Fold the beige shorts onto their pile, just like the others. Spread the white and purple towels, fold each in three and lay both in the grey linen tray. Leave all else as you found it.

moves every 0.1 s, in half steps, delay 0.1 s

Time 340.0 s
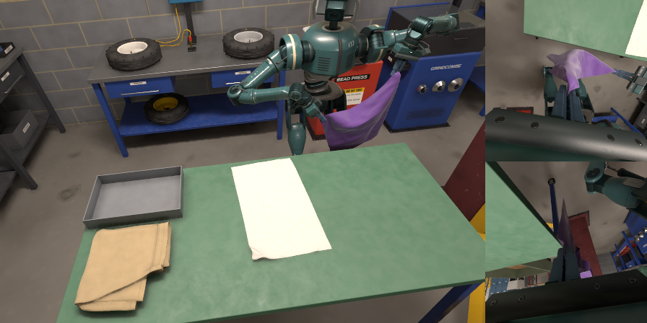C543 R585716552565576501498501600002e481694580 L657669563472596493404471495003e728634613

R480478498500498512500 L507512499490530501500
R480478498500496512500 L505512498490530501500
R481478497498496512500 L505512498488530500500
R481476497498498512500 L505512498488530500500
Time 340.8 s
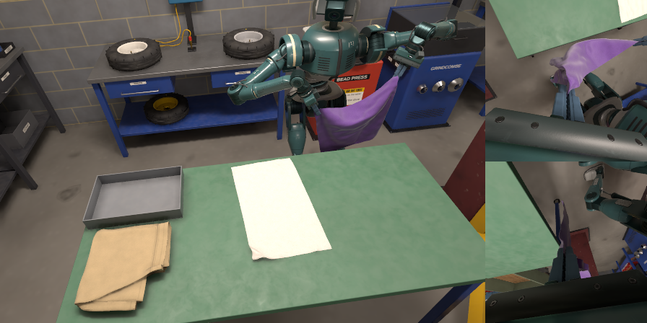C543 R576707551550586502494501600002e482688573 L659675563466594492414473543003e731641616

R483478498499498511500 L504512500490528501500
R485478498499498511500 L504512500490528501500
R487478499500498512500 L504510500490526501500
R487478499501496510500 L503510499490526501500
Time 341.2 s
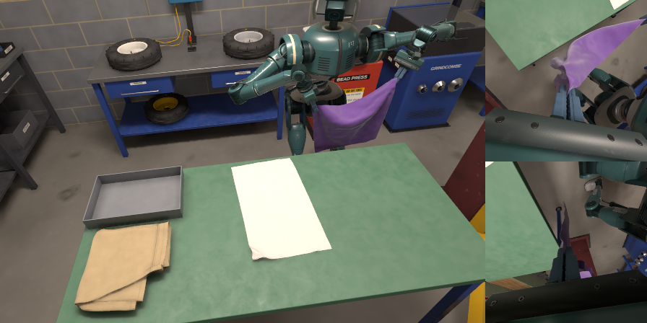C543 R573702551544590502493501600002e484685569 L660677562464593491424476560003e732643618

R488480498500496509500 L503512499491526500500
R488480498499498511500 L503512499493524501500
R489480499499498511500 L503512499493524501500
R491480500500498509500 L505510498490524501500
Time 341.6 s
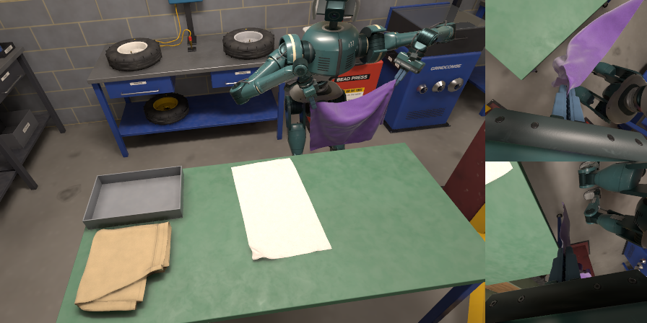C543 R570697550535594502491501600002e486682564 L661680562461592492438480576003e732646619

R491482500500498509500e503476486 L503510499490522501500
R491482500500498509500e503472486 L502510501493520501500
R492482498501498507500e505474487 L503510499493520501500
R492484498501498507500e504478489 L503508499493520501500
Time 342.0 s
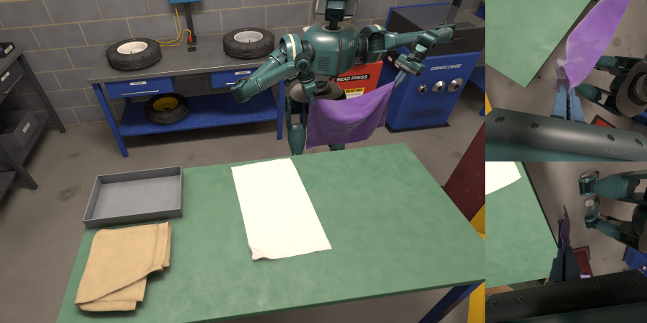C543 R568693550529596502489501599002e487678561 L661682562460591493452486587003e733647620

R492484498501500507500e503476490 L503508499495518502500
R495484502501498507500e500478491 L502508501496518500500
R496486500499498506500e505476491 L502508501494516499500
R496486500499498506500e502480492 L501508498493516501500
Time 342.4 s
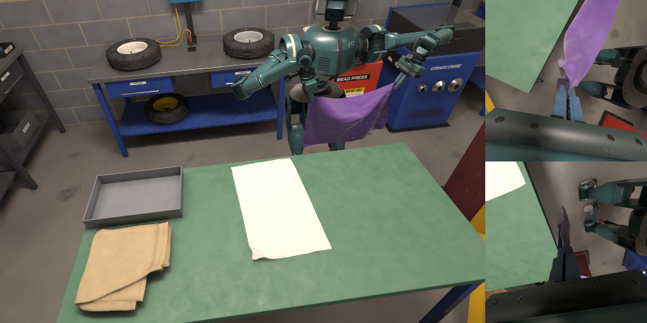C543 R566689550524597503488500599002e488673559 L662684562458591494465490593003e733649621

R496488500500500504500e503480495 L501506498495514502500
R498492499501500503500 L500504500497508501500
R498498499
L500500500
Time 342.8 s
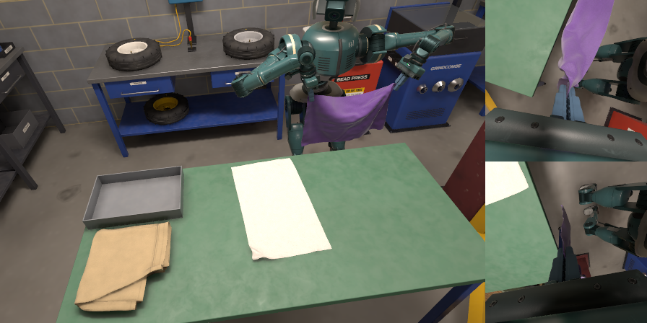C543 R566687550521598503488500599002e488669557 L662685562457590495472493596003e733649621

hold
hold
hold
hold
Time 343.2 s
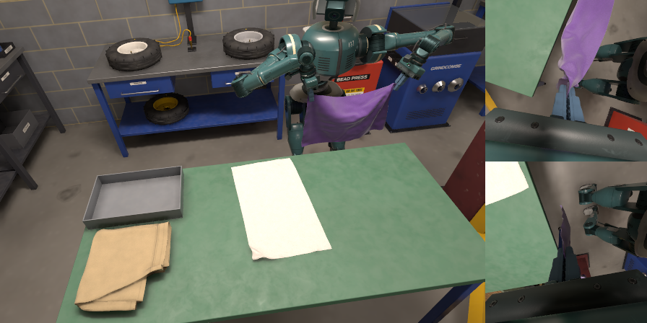C543 R566687550521598503488500599002e488669557 L662685562457590495472493596003e733649621

hold
R498504499499500502500 L501504498501502494500
R497508496e493494505 L504508497502502488500
R496510495e493488508 L505510496502502485500
R494510494499500502500e491490509 L505510496502502483500
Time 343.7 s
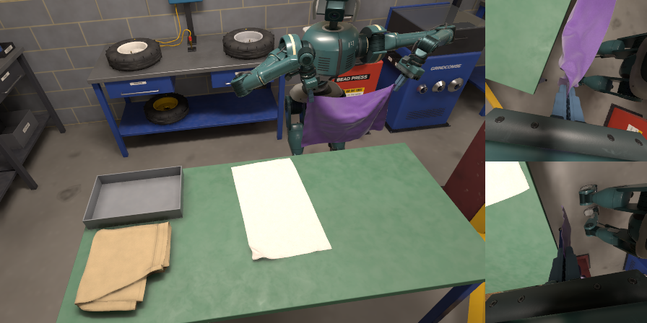C543 R565688549520598503488500599002e488669558 L662686562461592496472493596003e732648619

R494512494e490490510 L505512496502504480500
R495514493499500502500e491494509 L505514496503504479500
R494514494e493496508 L505514496504504477500
R494514494501500503500e494492506 L506516494502504476500
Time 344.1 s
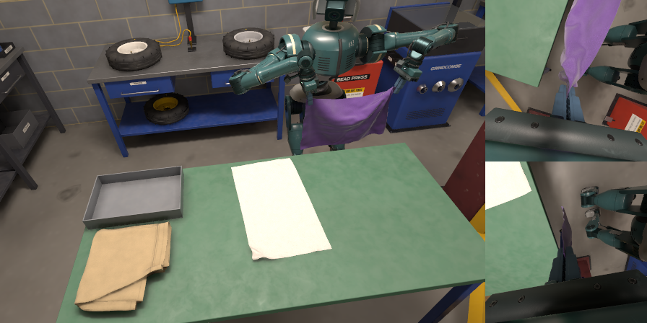C543 R564691548518598502488500599002e486667560 L664689561477597499474495596003e731645613

R493516492 L506516494502504476500
R491516491498500504500 L507516495503504474500
R490516492 L507516495504504472500e480470462
R492516493501500503500 L508516493504504472500
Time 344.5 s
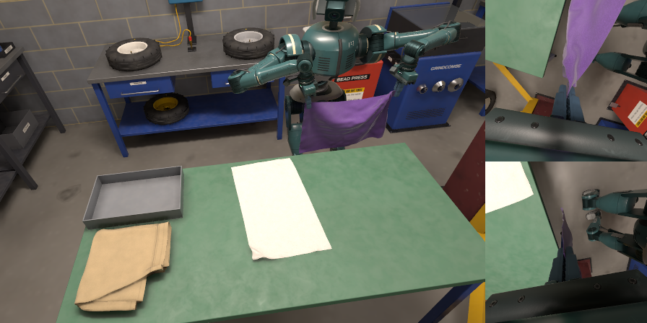C543 R562695546516599502488500599002e484666561 L665693559496600501476498597003e728640605

R493518492501500503500 L507514492503504474500
R493518492498500504500 L506514494503504474500
R493516492498500504500 L506514494503504474500
R492516493 L506514494503504474500
